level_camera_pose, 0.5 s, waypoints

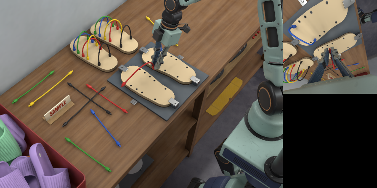R 64 1076 955, -22 96 -16, 56 -1 -83, 10. Base. Camera 1191, 0 80 60, 100 0 0
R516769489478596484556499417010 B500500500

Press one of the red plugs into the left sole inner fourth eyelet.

R518780485463589474556499417000
